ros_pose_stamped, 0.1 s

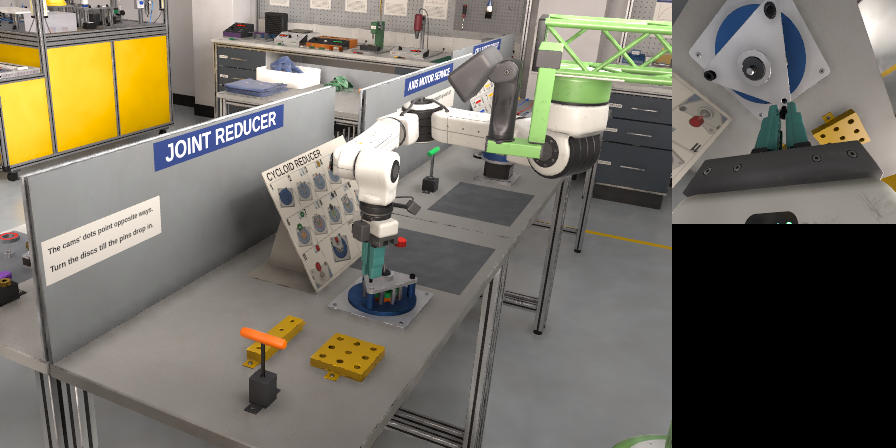R 672 142 957, 0 0 -100, -80 60 0, 12. Base. Camera 364 1418 1570, 27 -89 -36, -95 -31 4
pose: {position: {x: 0.6723, y: 0.1422, z: 0.9568}, orientation: {x: 0.448, y: -0.894, z: -0.002, w: 0.000}}
gripper: {position: 0.0120}
base: {forward: 0.0000, left: 0.0000, turn_left: 0.000}

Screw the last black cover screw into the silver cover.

pose: {position: {x: 0.6704, y: 0.1405, z: 0.9493}, orientation: {x: 0.498, y: -0.867, z: 0.001, w: 0.000}}
gripper: {position: 0.0004}
base: {forward: 0.0001, left: 0.0000, turn_left: 0.000}
